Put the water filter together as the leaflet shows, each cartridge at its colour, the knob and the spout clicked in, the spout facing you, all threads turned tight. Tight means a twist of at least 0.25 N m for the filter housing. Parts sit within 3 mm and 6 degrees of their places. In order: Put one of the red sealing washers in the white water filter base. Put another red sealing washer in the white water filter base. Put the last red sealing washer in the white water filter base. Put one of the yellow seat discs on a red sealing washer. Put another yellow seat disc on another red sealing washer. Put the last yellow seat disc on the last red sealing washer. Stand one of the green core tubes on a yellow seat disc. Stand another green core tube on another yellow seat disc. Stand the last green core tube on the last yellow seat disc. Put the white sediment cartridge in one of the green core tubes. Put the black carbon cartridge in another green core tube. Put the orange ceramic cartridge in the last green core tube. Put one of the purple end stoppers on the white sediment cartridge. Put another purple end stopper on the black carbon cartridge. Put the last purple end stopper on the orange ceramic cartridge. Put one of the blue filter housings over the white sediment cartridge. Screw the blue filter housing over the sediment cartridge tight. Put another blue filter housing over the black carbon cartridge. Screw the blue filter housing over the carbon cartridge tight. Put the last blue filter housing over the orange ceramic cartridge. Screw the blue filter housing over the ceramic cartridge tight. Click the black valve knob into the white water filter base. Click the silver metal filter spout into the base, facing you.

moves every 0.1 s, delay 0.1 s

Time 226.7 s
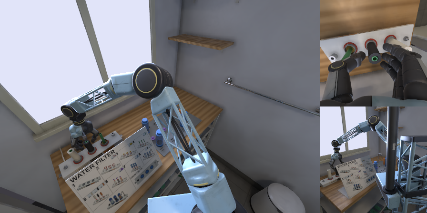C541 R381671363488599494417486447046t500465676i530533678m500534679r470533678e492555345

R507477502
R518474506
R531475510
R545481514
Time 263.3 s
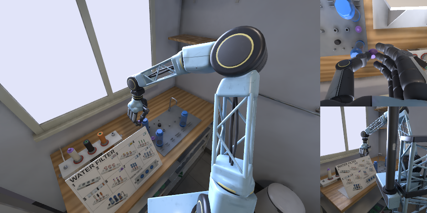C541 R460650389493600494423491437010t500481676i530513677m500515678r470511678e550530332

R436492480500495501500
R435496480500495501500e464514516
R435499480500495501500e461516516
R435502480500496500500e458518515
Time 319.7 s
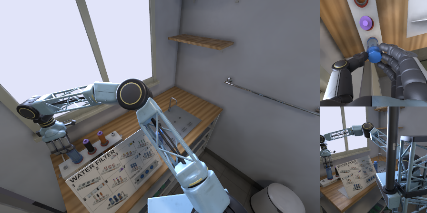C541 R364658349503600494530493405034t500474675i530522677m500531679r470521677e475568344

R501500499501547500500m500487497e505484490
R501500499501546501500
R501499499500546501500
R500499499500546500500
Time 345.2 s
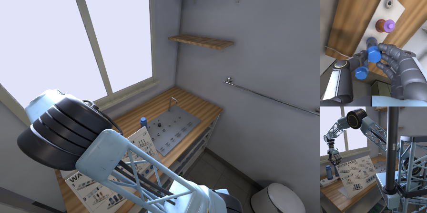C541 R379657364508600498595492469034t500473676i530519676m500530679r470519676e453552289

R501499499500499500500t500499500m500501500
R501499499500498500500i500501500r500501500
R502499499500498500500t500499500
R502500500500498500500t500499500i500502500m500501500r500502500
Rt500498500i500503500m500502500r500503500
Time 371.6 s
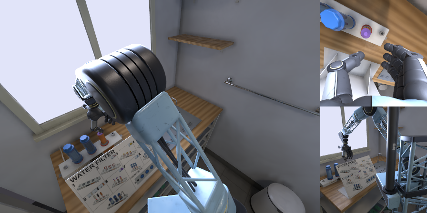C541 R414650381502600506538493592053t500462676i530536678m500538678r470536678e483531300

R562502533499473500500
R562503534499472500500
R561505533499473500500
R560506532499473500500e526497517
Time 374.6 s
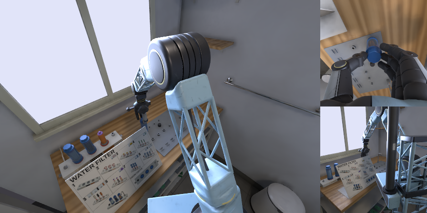C541 R467666409498600504458495591037t500470676i530527678m500531678r470527678e507529321

Rt500510497i500497499m500493498r500497499
R500497500t500510497i500495499m500491498r500495499
R500494500
R500485500m500489498
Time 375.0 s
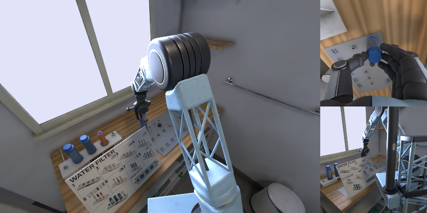C541 R467666409498600504458495591035t500473675i530524677m500531678r470524677e507529321

R501477500i500498500r500498500
R501475500m500488497
R500480500t500508498
R499489500
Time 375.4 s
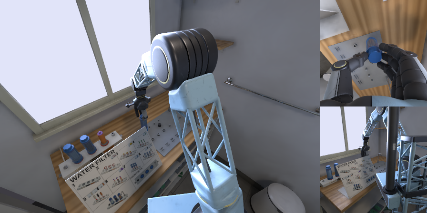C541 R467658409498600505458495591035t500473675i530522677m500531679r470522677e509527318

R500495500
hold
hold
hold
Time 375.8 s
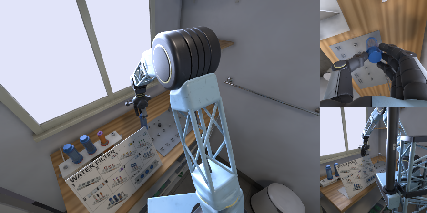C541 R467656409498600504458495591034t500474675i530522677m500531679r470522677e510526317

hold
R500500499
R500501499
hold
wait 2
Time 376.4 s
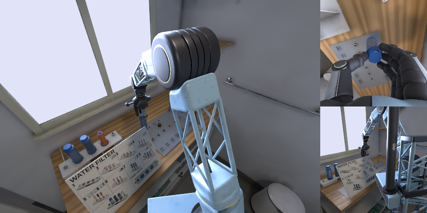C541 R467656408498600504458495591034t500474675i530522677m500531679r470522677e510526317

R497493498500495500500
R493486496500489500500
R485474493500480500500i500499500m500487497r500499500
R479465490500471500500
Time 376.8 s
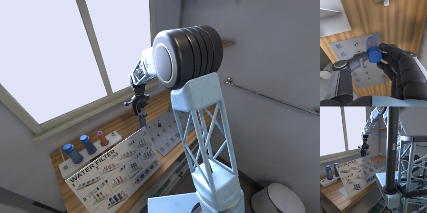C541 R464651407497600504445495584034t500474675i530522677m500531679r470522677e511525315

R471456487500461500500
R467454484500455501500
R464457484500451501500
R464462484500450501500
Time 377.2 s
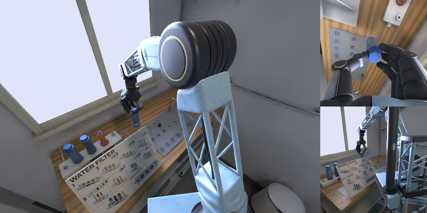C541 R451633401495600502407494538034t500473675i530521677m500531679r470521677e515522311

R462470483500449501500
R462476483500449501500
R463484483499449501500e492506508
R463489483499450501500
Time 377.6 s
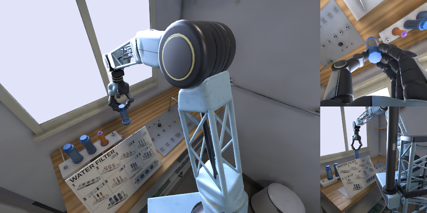C541 R436623394494600498406494467034t500473675i530521677m500531679r470521677e514523313

R462494483499450501500
R463497483499449501500
R463500483499449501500
R462501483499449501500
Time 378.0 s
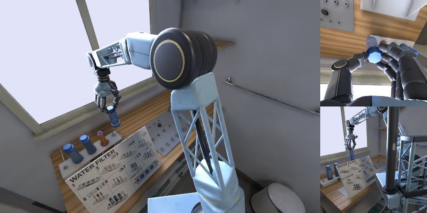C541 R422621388496600494443493418034t500473675i530521677m500531679r470521677e510526317

R462500483499450501500
R462500483499450500500
R463500482499450500500
R464501483499451500500
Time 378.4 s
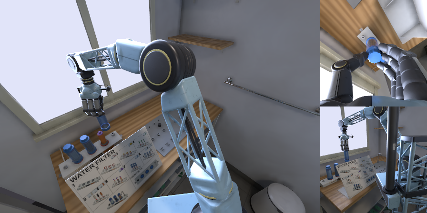C541 R407621382501600491511491401034t500473675i530521677m500531679r470521677e503534325

R469503486499458501500t500508498m500486496r500499500
R475505488500466501500
R484505492500478500500
R491504495500488500500
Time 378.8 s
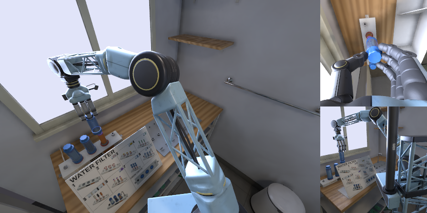C541 R395623376506600493562491422034t500473675i530521677m500531678r470520677e494541330

R497503498500495500500
hold
hold
hold
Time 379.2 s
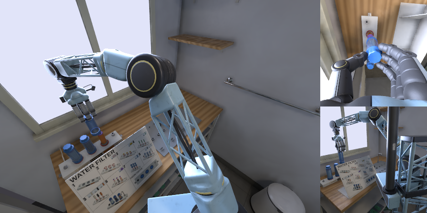C541 R393624376507600493568490427034t500473675i530521677m500531678r470520677e492543331

R503503504
R505506508500500501500
R507514510
R506522510500500501500
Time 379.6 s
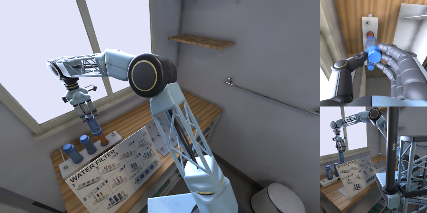C541 R395626378506600493568491427034t500473675i530521677m500531678r470520677e493543332

R504533506e500504504
R501542503
R501547500
R500545500
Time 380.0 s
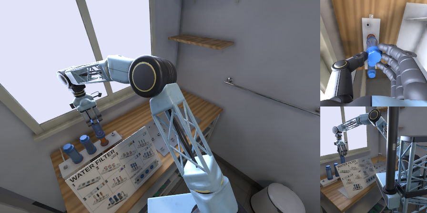C541 R396643380506600493568491427034t500473675i530521677m500531678r470520677e492546335

R501533500
R500520499
R500508499
hold
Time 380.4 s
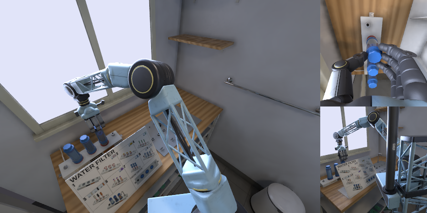C541 R396652380506600493568491427034t500473675i530521677m500531678r470520677e491549337

hold
hold
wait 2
R501498501
hold
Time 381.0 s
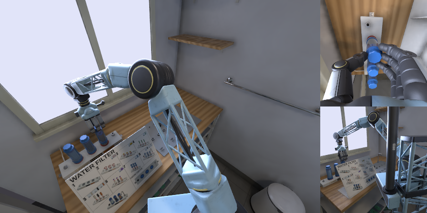C541 R396653380506600493568491427034t500473675i530521677m500531678r470520677e491549337

hold
hold
R500502499
R500504499
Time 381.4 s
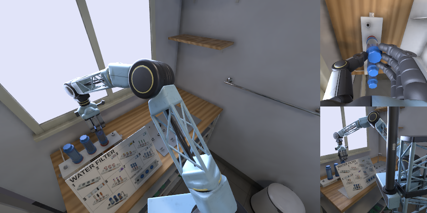C541 R396652380506600493568491427034t500473675i530521677m500531678r470520677e491549337

R500507499
R501509500
R501509500
R501507500501502501500
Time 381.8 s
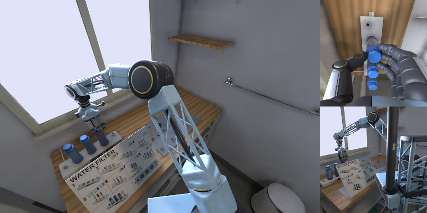C541 R396656380506600493568491427034t500473675i530521677m500531678r470520677e491550338

R500504500501512501500
R501501500500524500500
R502500501500537500500
R502500501500546500500
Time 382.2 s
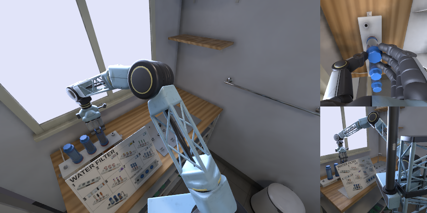C541 R396657380504600493550492414034t500474675i530521677m500531678r470520677e490548336

R503500500500550500500i500499500m500485496
R502500500500550500500
R502500499500550500500
R502500499500550500500
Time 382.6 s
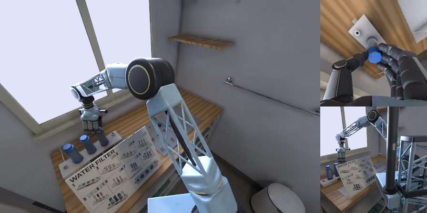C541 R397657380498600492483492402034t500474675i530520677m500531678r470520677e490544330

R502500498500549500500
R501500498500549500500e493489478
R501500498500548500500
R501500498500547500500
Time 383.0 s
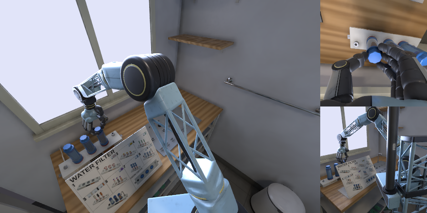C541 R397657379493600495429492430034t500474675i530520677m500531678r470520677e489540325

R501500498500546500500
R500500498500546500500
R500500498500546500500
R499500498500546500500
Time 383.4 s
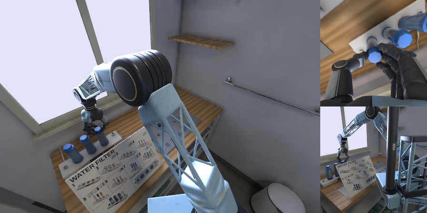C541 R397657378491600500401491488034t500473675i530520677m500531678r470520677e486537316

R499499498500545499500
R499499498501545499500
R498500499501546500500
R498499499501546500500e483502479
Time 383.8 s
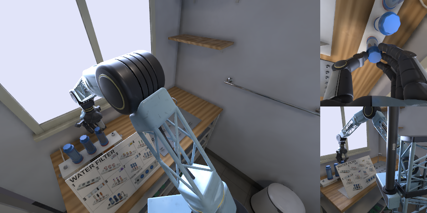C541 R397657378494600505418492556034t500473676i530520677m500531678r470520677e479536307

R498500499500545500500
R498500499500545500500
R498499500500547500500
R498500500501547500500
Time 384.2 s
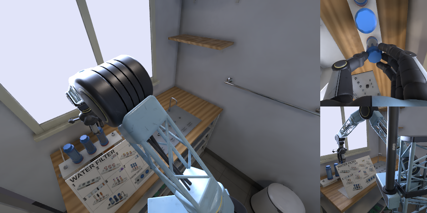C541 R397657378497600508461492592034t500473676i530520677m500531678r470520677e474538301

R498500500501547500500
R498499501501547500500e480511485
R498500501500548500500
R498499501500549500500
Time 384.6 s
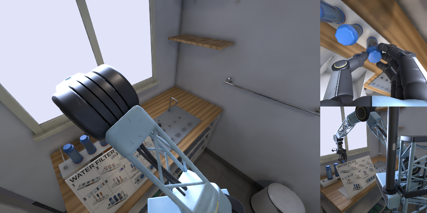C541 R396657378503600508526492596034t500473676i530520677m500530678r470520677e466541296

R499499502500549500500
R499500502501549500500
R499499502501549500500
R500499502500550500500
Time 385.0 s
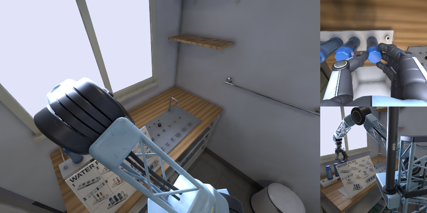C541 R396657378507600504586492550034t500473676i530520677m500531678r470520677e458548292

R500500502500551500500e484515495
R500499502500550500500
R501499502500543500500
R501499502500534500500
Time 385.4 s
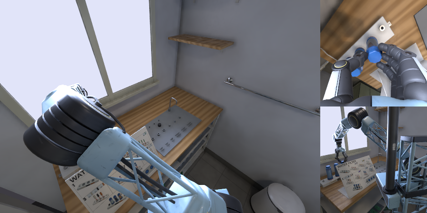C541 R396657379508600499599492490034t500473676i530520677m500531678r470520677e453552290

R501499501500521500500
hold
hold
hold
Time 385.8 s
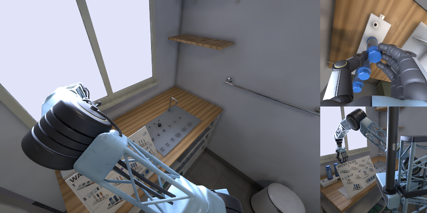C541 R396657379507600496591492458034t500473676i530520677m500531678r470520677e452554290

R500499500500499500500t500505499m500492498
R501499500t500501500m500499500
R501499499500498500500t500499500i500501500m500501500r500501500
hold
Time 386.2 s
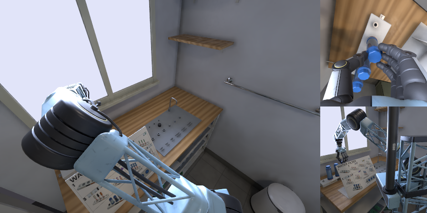C541 R396657379507600496591492459036t500473676i530520677m500532679r470520677e452554290

R501499499500498500500t500499500i500502500m500501500r500502500
R502499499500498500500t500499500i500502500m500501500r500502500
R502499499500498500500t500496500i500505500m500504500r500505500
R501500499500496500500t500491500i500511501m500507500r500511501
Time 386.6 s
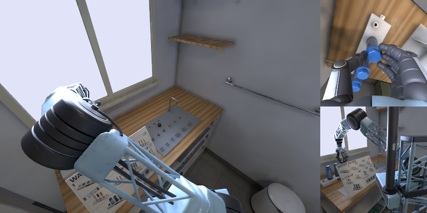C541 R396657379507600496592492462039t500470676i530522677m500533679r470522677e452553290

R501500499500487500500t500490499i500511501m500505499r500511501
R501499500500476500500t500493499i500509501m500502499r500509501
R501499500500464500500t500498500m500499500
R500500500500455500500m500498500e508492502
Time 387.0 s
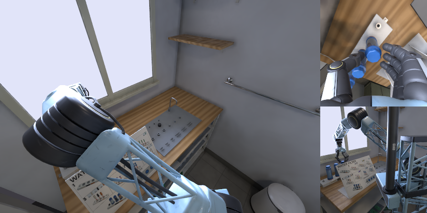C541 R396657379508600498599492485053t500462676i530533678m500538678r470533678e453552290

R500500499500451500500m500497500
R500499499500450500500t500501500i500501500r500501500
R501499500500451500500
R500499499500451500500
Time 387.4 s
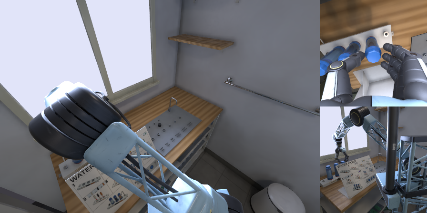C541 R396657379507600503586492551050t500462676i530534678m500535678r470534678e458548292

R501500499500451500500
R501499499500451500500
R501499500500451500500
R501500500500452500500
